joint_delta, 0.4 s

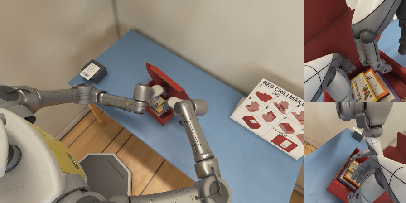R joints 59 49 -64 99 96 -56 -38, 621 -114 917, 0 0 -100, 0 100 0, 32, tips 15 26 134, 24 75 135, 6 75 135, -12 75 132. L joints 38 13 -50 98 6 -90 61, 640 -2 886, 0 0 -100, -100 1 0, 98, tips 9 6 134, 24 -108 136, 6 -108 135, -11 -109 131. Torso joints 781. Base. Camera 246 -297 1828, 34 29 -89, 70 -71 3

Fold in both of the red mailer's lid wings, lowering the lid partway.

R501499500500499500501501t500499501i501501500m500500500 L491526521595526447463499t500500500i500500500m500500500r500500500 B500500500
